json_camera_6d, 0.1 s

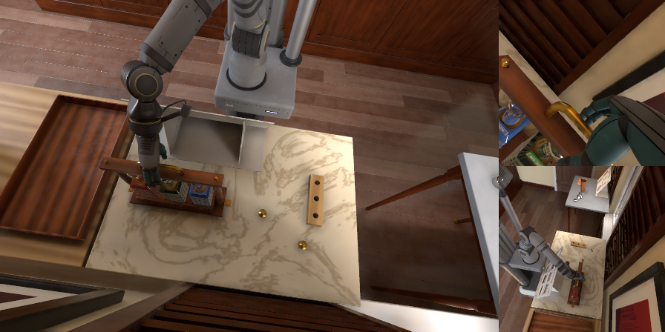R -219 7 576, -9 37 92, -10 92 -38, 56, tips 13 5 104, 20 73 105, 5 74 105. Base. Camera 802, 8 -39 -92
{"arm": {"position": [-0.219, 0.007, 0.576], "rotation": [0.991, 0.125, 0.044, -0.099, 0.919, -0.383], "gripper": 0.056, "thumb": [0.013, 0.005, 0.104], "index": [0.020, 0.073, 0.105], "middle": [0.005, 0.074, 0.105]}, "base": [0.000, 0.000, 0.000]}

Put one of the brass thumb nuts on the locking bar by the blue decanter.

{"arm": {"position": [-0.216, -0.003, 0.551], "rotation": [0.991, 0.124, 0.043, -0.099, 0.919, -0.382], "gripper": 0.056, "thumb": [0.013, 0.005, 0.104], "index": [0.020, 0.073, 0.105], "middle": [0.005, 0.074, 0.105]}, "base": [0.000, 0.000, 0.000]}
